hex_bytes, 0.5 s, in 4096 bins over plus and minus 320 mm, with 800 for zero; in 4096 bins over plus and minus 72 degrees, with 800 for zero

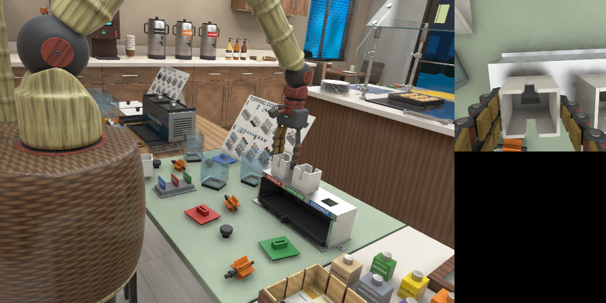R 226 405 1013, 0 100 -1, 56 -1 -83, 63. Base. Camera 1337, 3 36 93, 100 -8 0

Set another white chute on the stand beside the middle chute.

8028028008008008005A4800800800
